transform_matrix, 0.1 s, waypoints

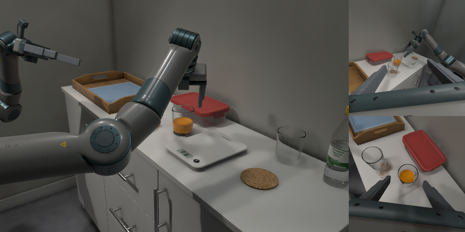R 827 -204 132, 34 45 -82, 80 -60 0, 102. L 562 130 250, 58 -80 -15, -72 -59 36, 128. Camera 254 -945 466, 55 75 -38, 81 -59 1
right matrix: 0.494 0.799 0.343 0.827 0.658 -0.602 0.452 -0.204 0.568 0.003 -0.823 0.132; gripper: 0.102
left matrix: 0.378 -0.725 0.577 0.562 0.096 -0.588 -0.803 0.130 0.921 0.359 -0.152 0.250; gripper: 0.128

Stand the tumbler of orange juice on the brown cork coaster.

right matrix: 0.495 0.799 0.342 0.836 0.658 -0.602 0.453 -0.195 0.568 0.001 -0.823 0.075
left matrix: 0.377 -0.725 0.577 0.562 0.096 -0.589 -0.803 0.130 0.921 0.358 -0.153 0.250
